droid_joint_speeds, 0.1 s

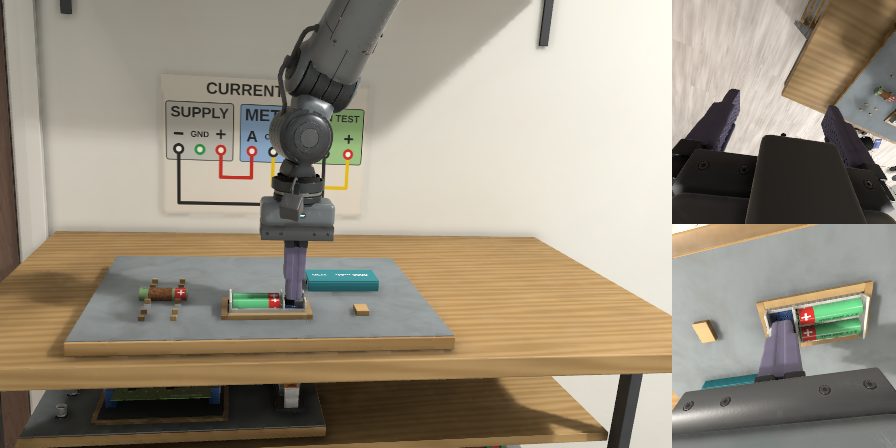R joints -2 67 -44 86 -44 -19 101, 255 -498 854, -1 1 -100, 26 97 1, 0. L joints 13 -5 -43 101 11 -114 33, 390 -36 1079, 0 0 -100, 0 -100 0, 94. Torso joints 649. Base. Camera -493 -211 1145, 88 -41 -24, -41 -91 6

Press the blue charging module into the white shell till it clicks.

[-0.10, 0.20, 0.11, 0.22, -0.04, 0.09, 0.25, 0.57, 0.00, -0.01, -0.01, -0.01, 0.00, 0.01, 0.01, 0.00, 0.001, 0.000, 0.000, 0.00]
